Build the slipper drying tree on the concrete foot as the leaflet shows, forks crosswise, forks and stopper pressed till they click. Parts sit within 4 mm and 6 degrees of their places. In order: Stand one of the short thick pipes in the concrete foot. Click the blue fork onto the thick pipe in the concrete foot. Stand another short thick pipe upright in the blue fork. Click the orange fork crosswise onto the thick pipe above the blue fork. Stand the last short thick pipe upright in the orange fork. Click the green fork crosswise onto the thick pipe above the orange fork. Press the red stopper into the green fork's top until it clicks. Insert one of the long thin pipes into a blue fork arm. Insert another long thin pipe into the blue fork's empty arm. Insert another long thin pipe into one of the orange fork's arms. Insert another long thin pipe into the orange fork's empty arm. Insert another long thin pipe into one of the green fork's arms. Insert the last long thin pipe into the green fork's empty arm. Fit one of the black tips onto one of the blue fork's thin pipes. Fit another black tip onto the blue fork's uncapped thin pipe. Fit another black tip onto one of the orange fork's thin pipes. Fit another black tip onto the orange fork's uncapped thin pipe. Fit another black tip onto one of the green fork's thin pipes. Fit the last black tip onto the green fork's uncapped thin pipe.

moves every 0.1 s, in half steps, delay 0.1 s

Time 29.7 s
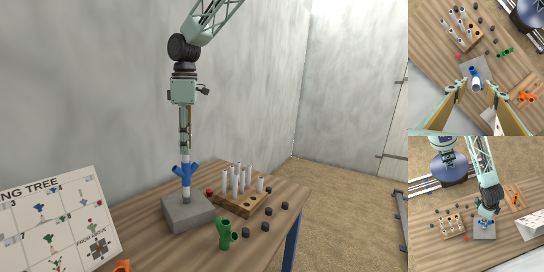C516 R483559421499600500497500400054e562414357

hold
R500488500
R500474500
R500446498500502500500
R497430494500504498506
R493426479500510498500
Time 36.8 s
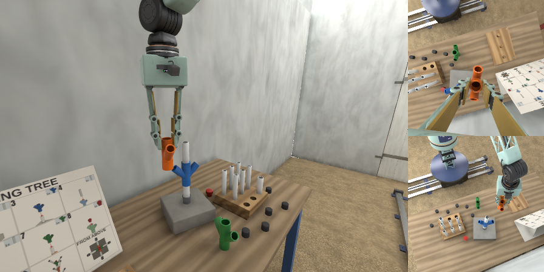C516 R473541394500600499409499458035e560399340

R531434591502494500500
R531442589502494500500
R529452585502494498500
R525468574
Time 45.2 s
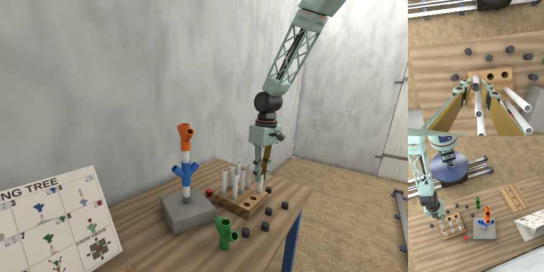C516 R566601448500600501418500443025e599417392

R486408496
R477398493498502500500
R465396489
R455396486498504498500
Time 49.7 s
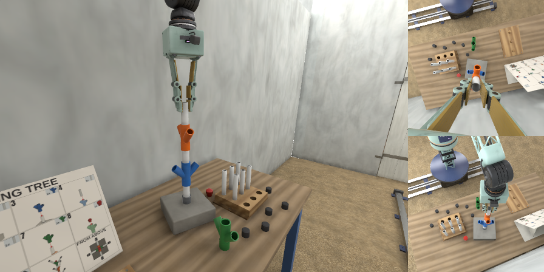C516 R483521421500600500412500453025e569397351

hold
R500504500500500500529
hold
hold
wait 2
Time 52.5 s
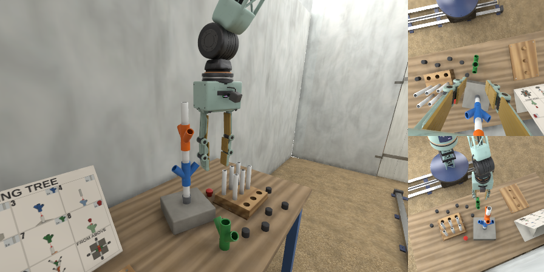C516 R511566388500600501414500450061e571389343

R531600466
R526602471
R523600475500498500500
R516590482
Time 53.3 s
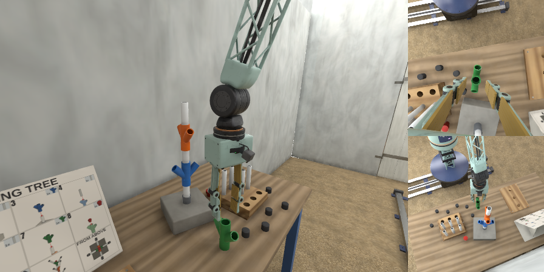C516 R519599380500600500415500448061e560408350

R500512500
hold
hold
hold
R500508500
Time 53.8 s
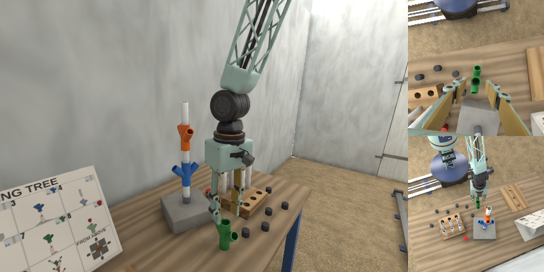C516 R519601380500600500415500448061e559409350

R500518500
R500532500
R500540498
R500542500
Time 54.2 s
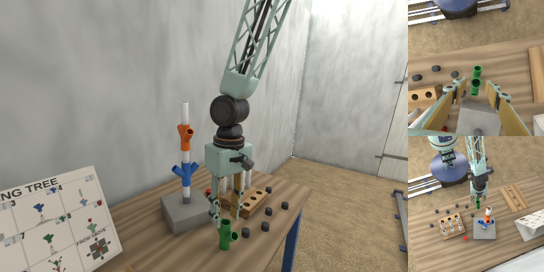C516 R519606380500600500415500448061e557414352

R500538500
R500526500
R500514500
hold
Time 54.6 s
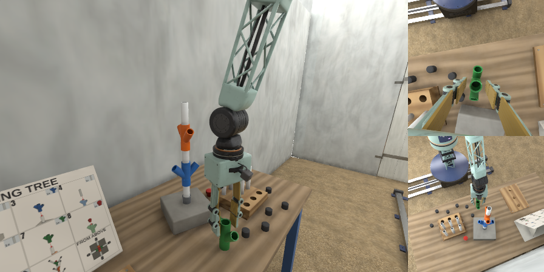C516 R519612380500600500415500448061e555419353

hold
hold
R500500500500500500460
R500500500500500500460
R500500500500500500460
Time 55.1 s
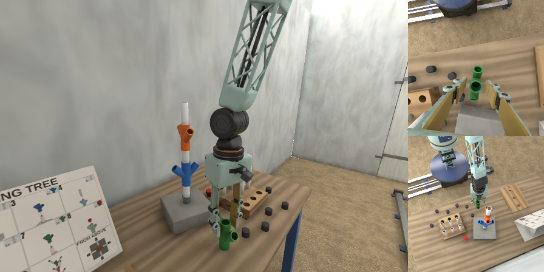C516 R519612380500600500415500448060e555419353

hold
R500500500500500500460
R500500500500500500464
hold
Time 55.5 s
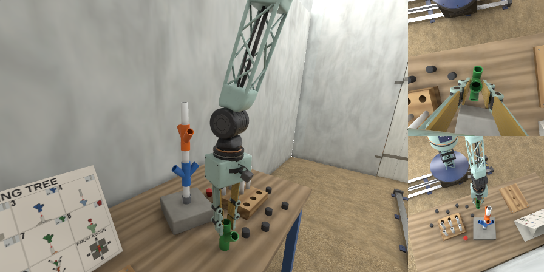C516 R519612380500600500415500448035e555419353

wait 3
R500490500
R500476500
R500454500
R500434500500498500500
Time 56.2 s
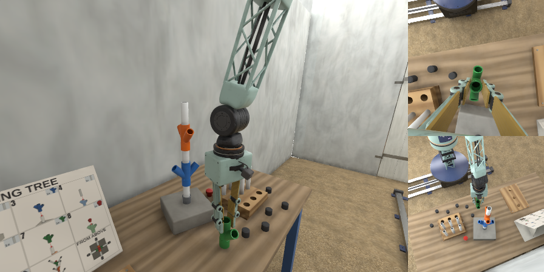C516 R519608380500600500415500448035e557415352

R497414504498490498500
R493400509498482498500
R488392515498472498500
R484390518498466498500
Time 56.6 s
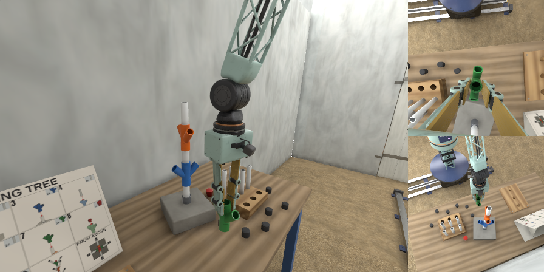C516 R517589382499600500421500438035e564401347

R479390521498464498500
R479392523498464498500
R476392527500462500500
R474394529500462500500
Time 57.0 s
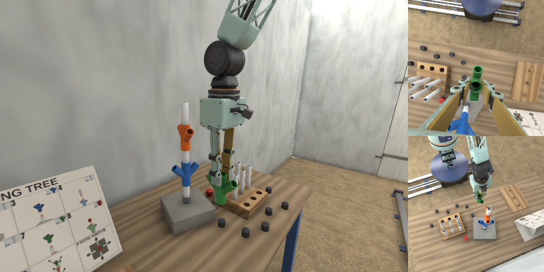C516 R513566386500600500441500420035e572388343

R472396531500462500500
R472394531500464498500
R472396533500464500500
R469396534500464500500
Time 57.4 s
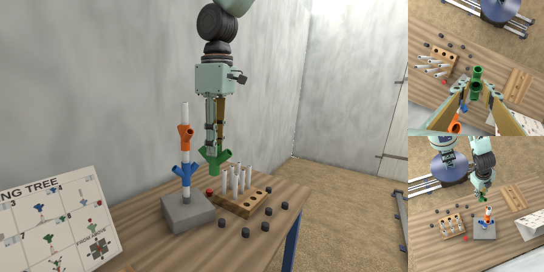C516 R508544392500600500464500407035e578380339

R469398536500462500500
R467398536500462500500
R467400536500462500500
R465400536500464500500
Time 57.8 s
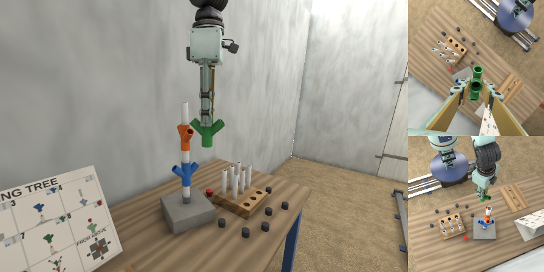C516 R501523400500600500490500400035e581377338

R465400538500464500500
R465400540500462500500
R464402542500462500500
R462404541500464500500
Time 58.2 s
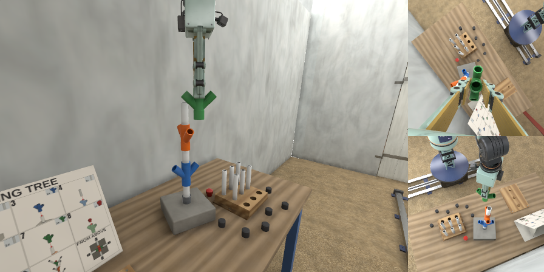C516 R494502407500600499517499401035e581377339

R462410543502466500500
R460422545502466500500
R462440541500472500500
R467466538500480500500
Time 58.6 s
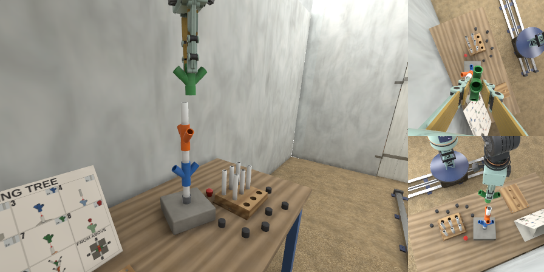C516 R487485416501600500539499408035e578383343

R474502531502486502500
R479528521502490502500
R486542512502494502500
R493538505
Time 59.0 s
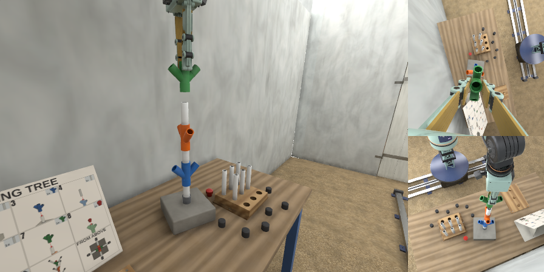C516 R483488421500600499546499411035e574390347

R500524502
R500512500
hold
hold
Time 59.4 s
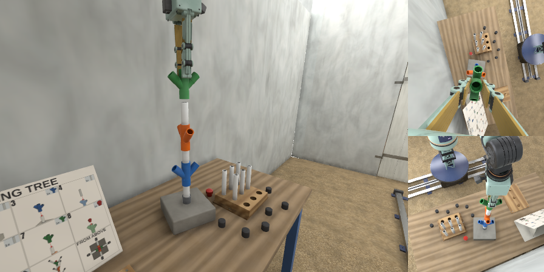C516 R483492421500600500546500411035e574390347

hold
R500506500500498500500
R500514500
R500520500
R500520500
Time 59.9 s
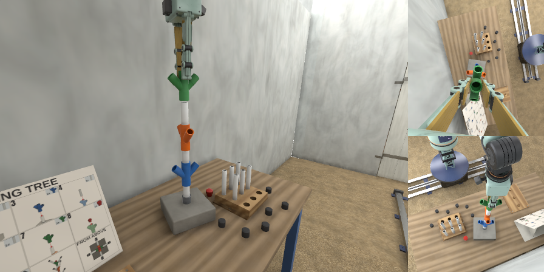C516 R482494421500600500547500412035e573391348

R500522500
R500528500
R500532500
R500532500
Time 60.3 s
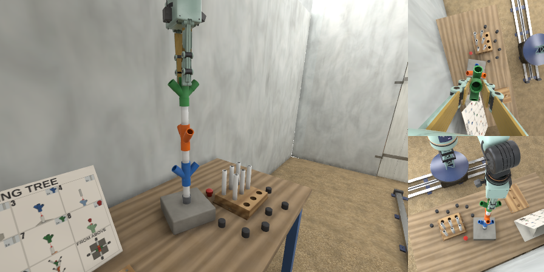C516 R482500421500600500547500412035e573392348

R500526500
R500516500
R500512500
hold
R500508500
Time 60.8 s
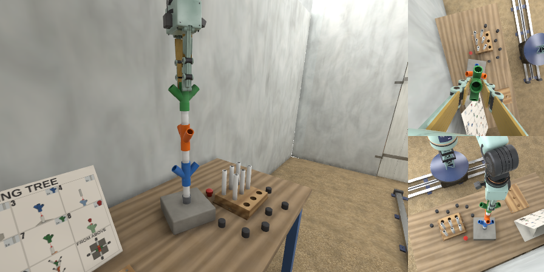C516 R483502421500600500547500412035e572392348

R500504500
hold
hold
R500504500500500500523
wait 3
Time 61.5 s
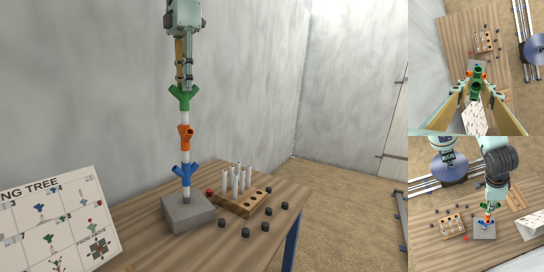C516 R483503421500600500547500412053e572392349

hold
hold
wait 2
R500488500
R500474500
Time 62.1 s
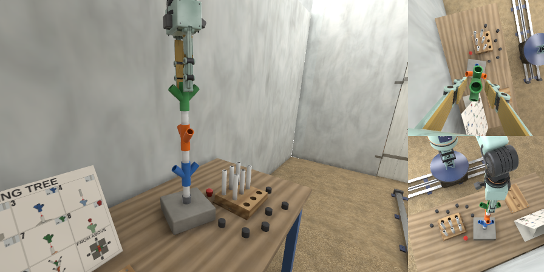C516 R483502421500600500547500412058e572392348

R500454502
R501442510
R508448529500502500500
R515464552500504500500
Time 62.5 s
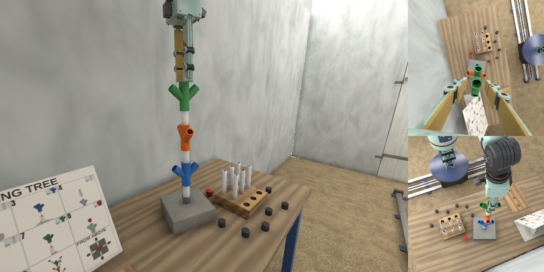C516 R483492423500600501547501412058e574391349

R522494580498508500500
R526516598498512500500
R528534607498514500500
R531544603500516500500
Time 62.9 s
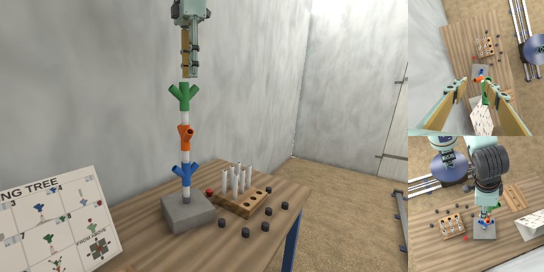C516 R488492441500600499540499408058e574402361

R530558595502516500500
R529574585502516500500
R525590570502514500500
R525600554504514501500
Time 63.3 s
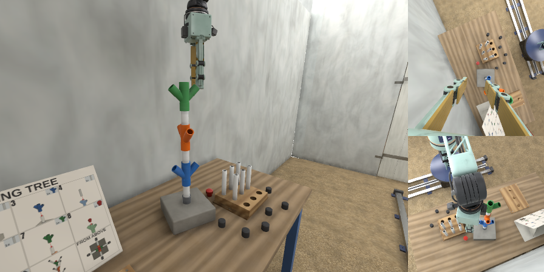C516 R494506458500600498530498405058e574417373

R524606535504514501500
R521608525504516501500
R518614514502516500500
R517612506502516500500
